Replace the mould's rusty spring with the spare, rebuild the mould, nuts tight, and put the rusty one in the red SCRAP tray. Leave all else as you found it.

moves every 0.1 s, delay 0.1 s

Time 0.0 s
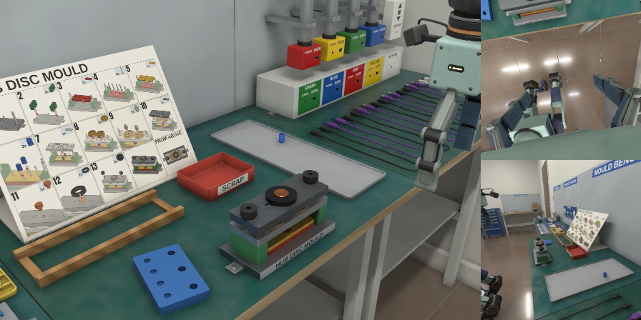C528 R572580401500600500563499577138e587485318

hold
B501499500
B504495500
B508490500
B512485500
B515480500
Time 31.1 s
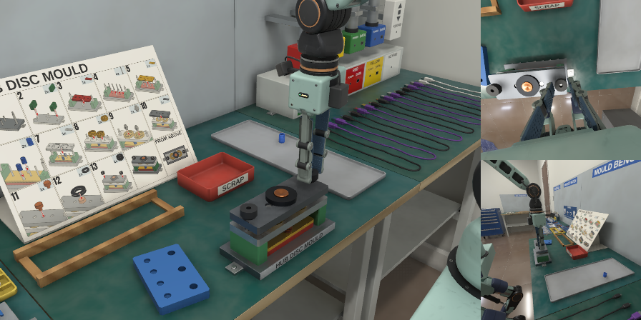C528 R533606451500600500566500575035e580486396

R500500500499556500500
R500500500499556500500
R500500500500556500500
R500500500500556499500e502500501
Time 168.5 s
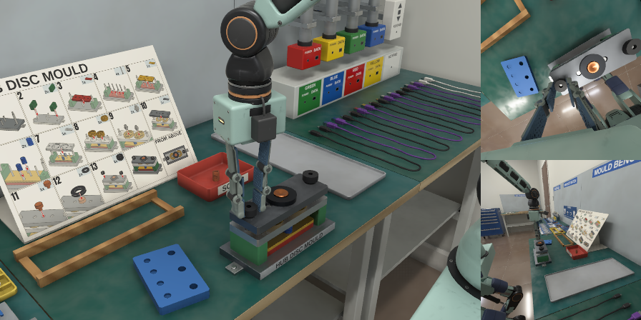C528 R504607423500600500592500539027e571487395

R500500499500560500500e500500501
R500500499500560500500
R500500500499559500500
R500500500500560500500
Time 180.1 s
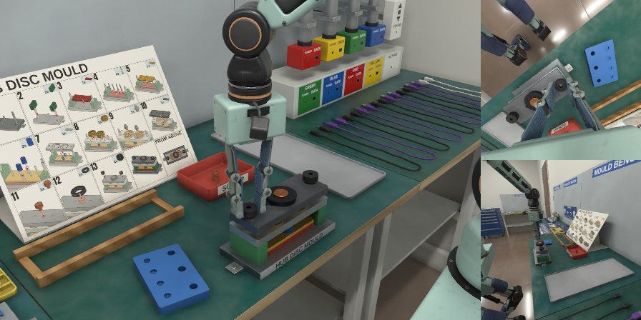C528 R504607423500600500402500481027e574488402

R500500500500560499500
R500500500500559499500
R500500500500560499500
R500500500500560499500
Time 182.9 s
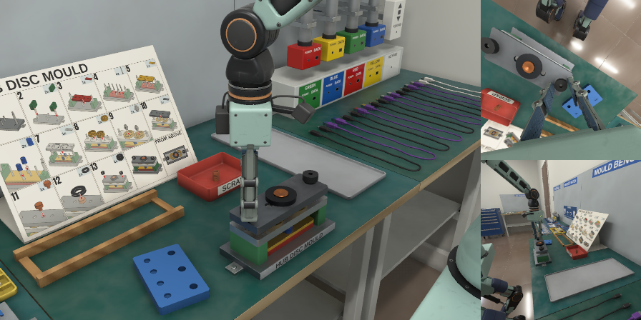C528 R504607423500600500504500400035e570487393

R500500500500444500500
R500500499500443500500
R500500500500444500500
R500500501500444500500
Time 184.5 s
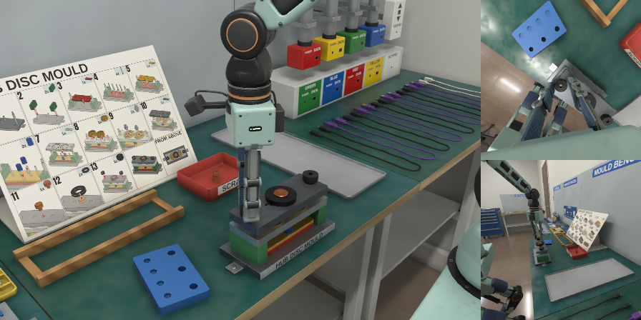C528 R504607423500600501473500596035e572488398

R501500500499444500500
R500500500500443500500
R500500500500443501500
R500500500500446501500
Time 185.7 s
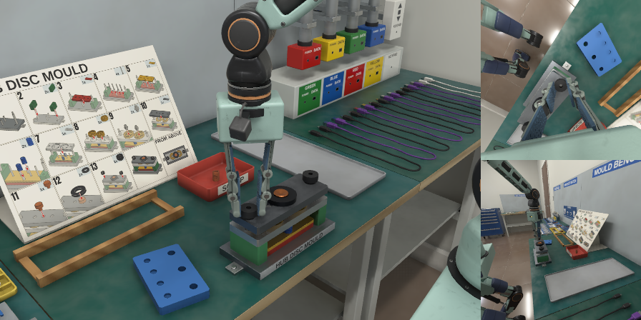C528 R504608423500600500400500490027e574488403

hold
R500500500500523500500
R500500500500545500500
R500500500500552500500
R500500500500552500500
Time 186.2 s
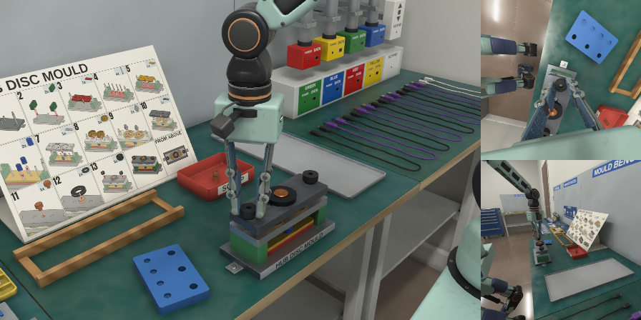C528 R504608423500600500405500532027e573488402

R500500500500554499500
R500500500500553499500
R500500500500553499500
R500500500500553499500
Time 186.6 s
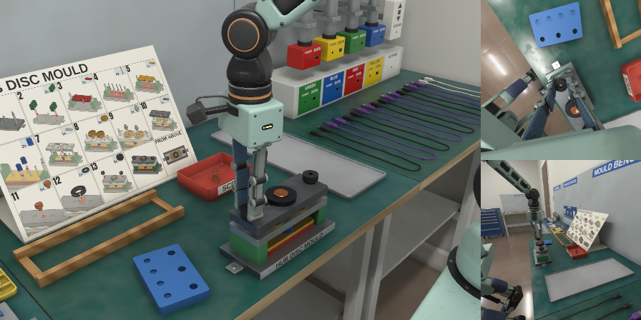C528 R504608423500600500457500590027e573488399

R500500500500554499500
R500500500500554499500
R500500500500553500500
R500500500500553500500
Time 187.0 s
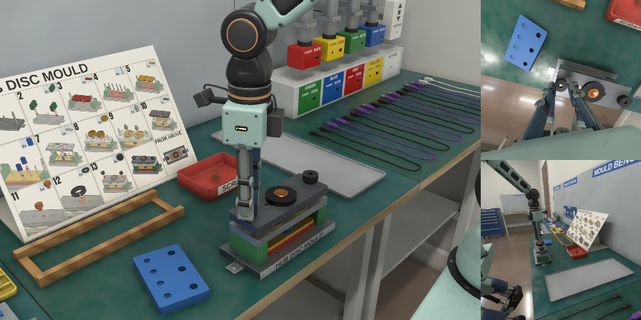C528 R504608423500600500543500590027e572488397

R500500500500554500500
R500500500500553499500
R500500500500553499500
R500500499500553500500
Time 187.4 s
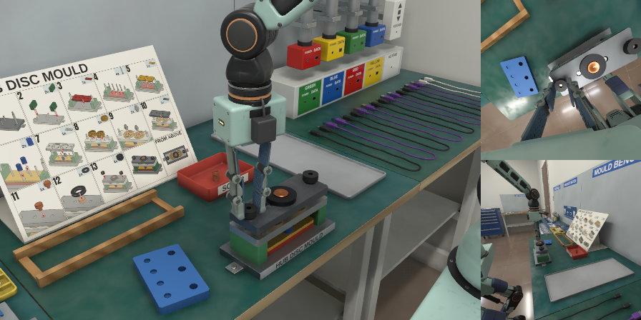C528 R504608423500600500595500531027e571487395

R500500499500553500500
R500500499500552499500
R500500500500545499500
R500500500500537500500
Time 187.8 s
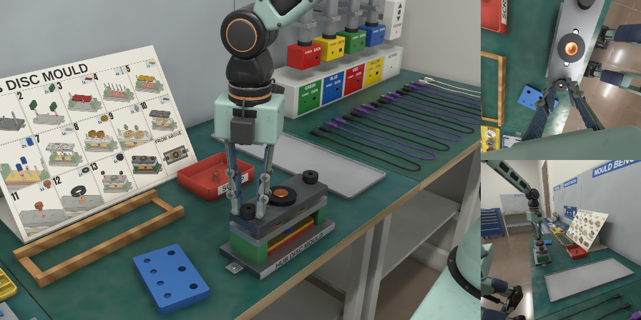C528 R504608423500600500591500459027e570487394

R500500500500534500500
R500500500500532500500
R500500500500521500500
hold
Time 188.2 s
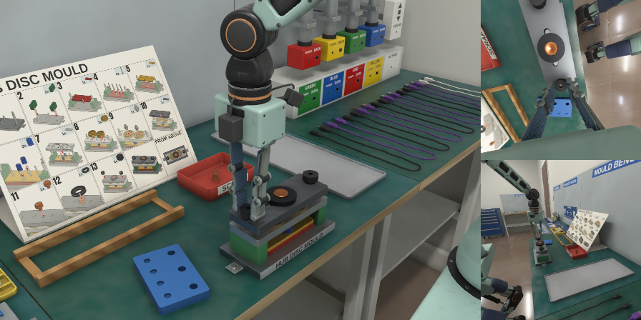C528 R504608423500600500569500428027e570487393

hold
R500500500500502500512
hold
hold
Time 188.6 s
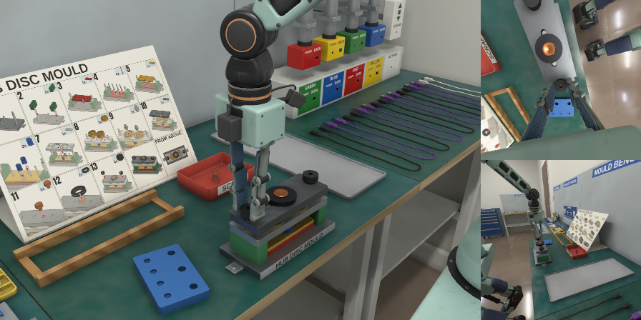C528 R504608423500600500567500426036e570487393

hold
hold
hold
R500490500
R502480501500499500500
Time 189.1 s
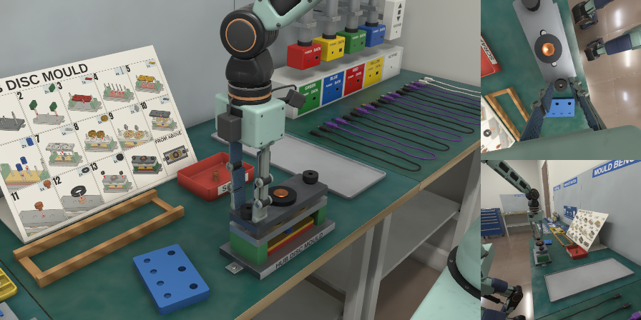C528 R504608423500600500567500425039e570487393

R510479509500490500500
R520485521499479500500
R532492532499468500500
R540496539500462500500
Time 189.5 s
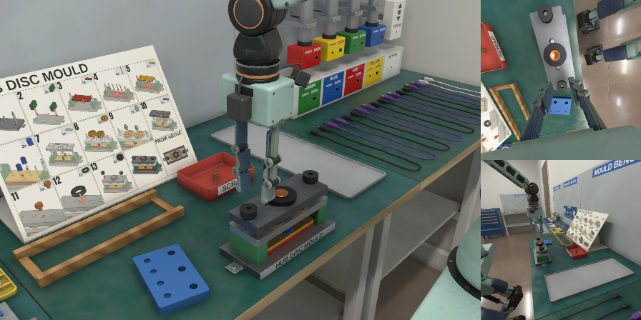C528 R508600427500600500577500437039e576486391

R543499542501459500500
R542503541500460500500
R535507535500467500500
R526511526501477499500
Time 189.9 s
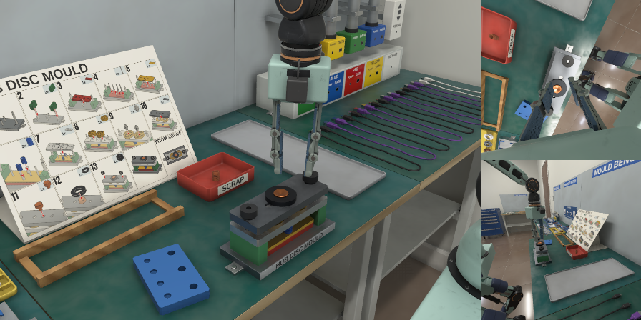C528 R526599444499600499599501489039e581485391

R514514514501487499500
R504516504
R500513500
R499509500
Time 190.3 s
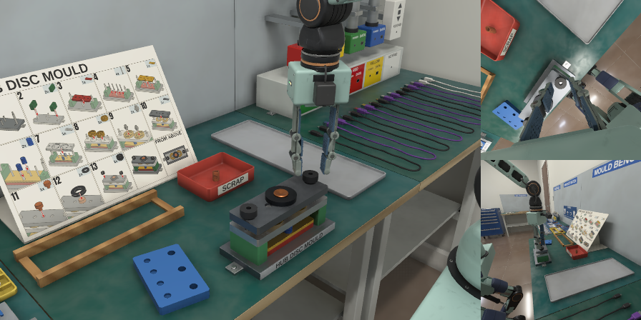C528 R534605451500600499599500512039e579486395

hold
hold
hold
R500500500500500500479
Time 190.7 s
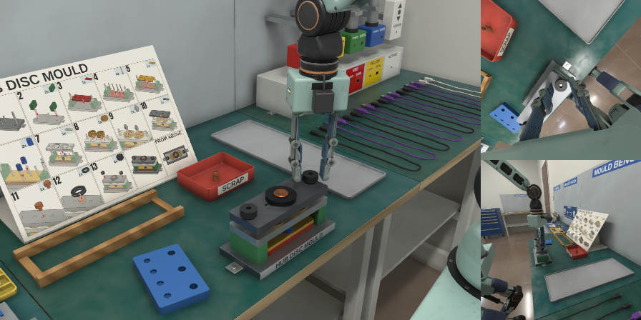C528 R533608451500600500599500512039e578486396

hold
hold
hold
hold
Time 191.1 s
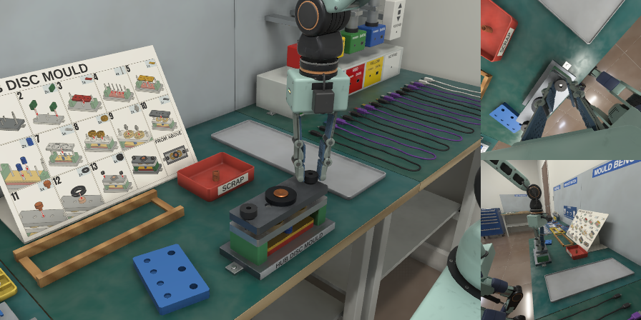C528 R534608451500600500599500512027e578486396

hold
R500500500500502500500
R500500500500513500500
R500500500500524500500
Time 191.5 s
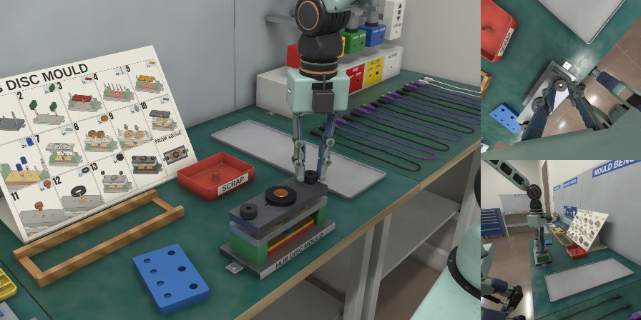C528 R534608451500600500599500511027e578486396

R500500500500530500500
R500500500500531500500
R500500500500531500500
R500500500500528499500
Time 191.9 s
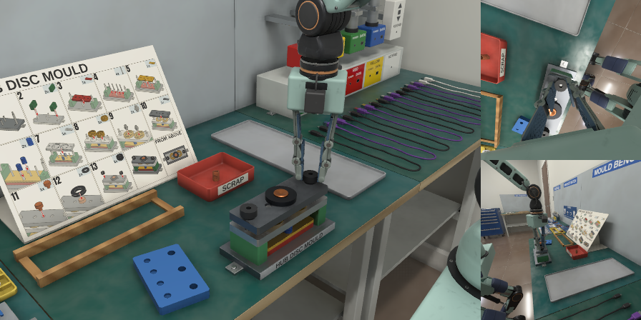C528 R534608451500600500596500473027e578486396

R500500500500519500500
R500500500500508500500
hold
hold
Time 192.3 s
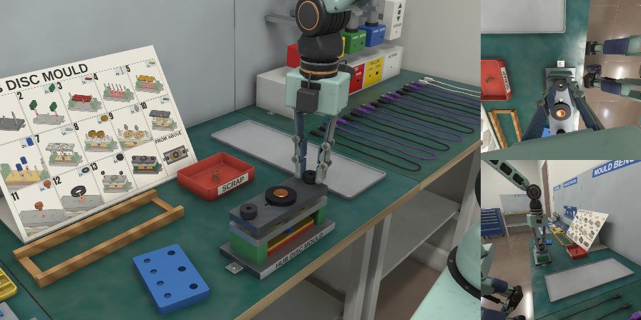C528 R534608451500600500586500449027e578486396

R500500500500511500500
R500500500500521500500
R500500500500525500500
R500500500500524500500
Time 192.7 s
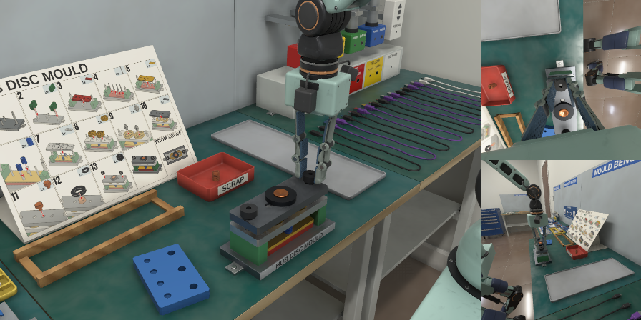C528 R533608451500600500576500435027e578486396

R500500500500516500500
hold
hold
R500500500500503500515
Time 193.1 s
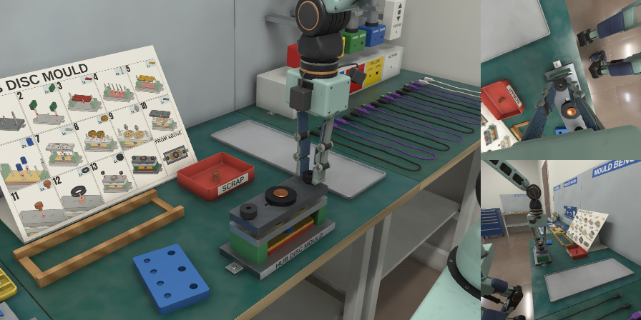C528 R533608451500600500564500423027e578486396

hold
hold
hold
hold
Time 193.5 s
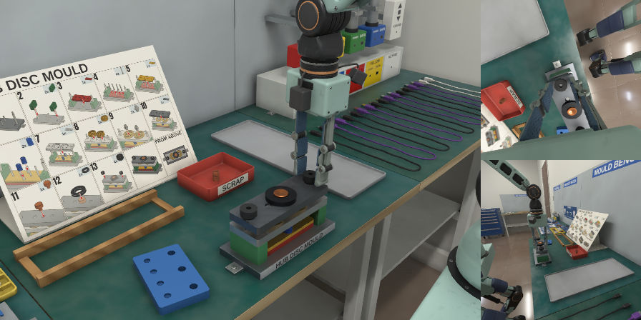C528 R533608451500600500562500422042e578486396

hold
R500488500
R500475500500499500540
R500463500500499500540
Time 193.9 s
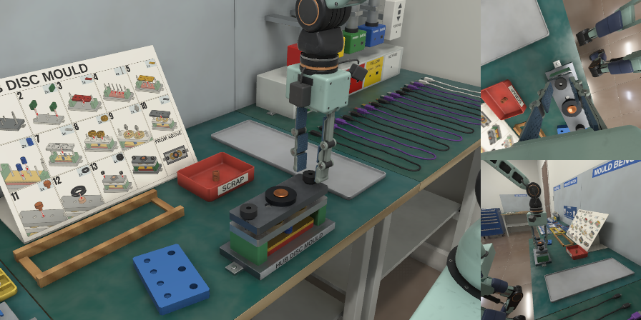C528 R534602451500600500562500422043e580486393

R500455500500500500540
R500454500500500500540
R500458500500500499539
R500468500
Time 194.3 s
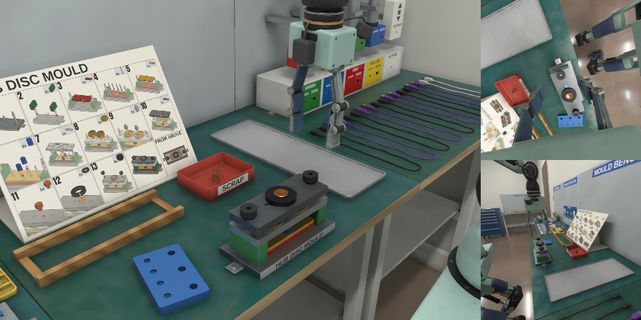C528 R534583451500600501562501422090e586484387

R500480500499500500500
R500491500
hold
hold
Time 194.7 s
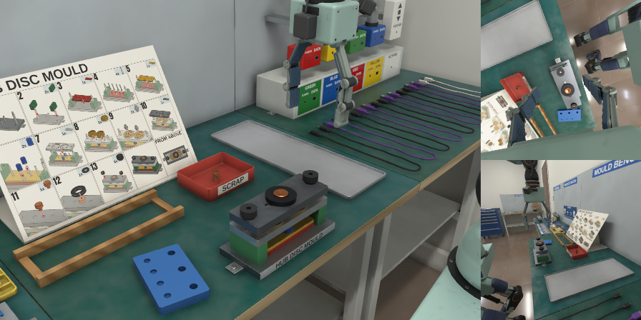C528 R534578451500600500562500422101e587484386

hold
hold
hold
hold
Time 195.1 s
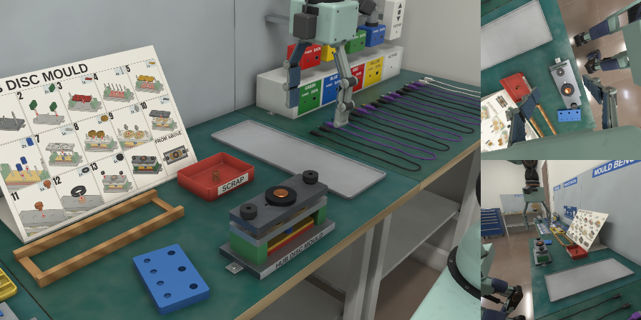C528 R534578451500600500562500422101e587484386

hold
hold
hold
hold
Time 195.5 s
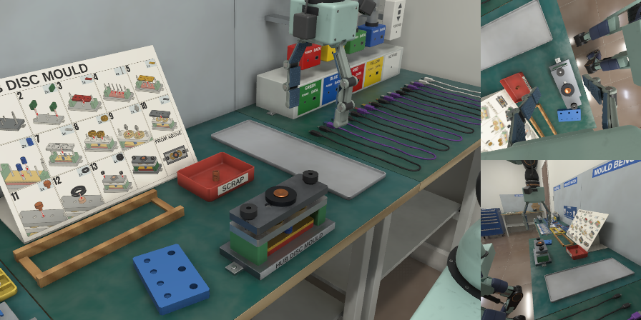C528 R534578451500600500562500422101e587484386

done
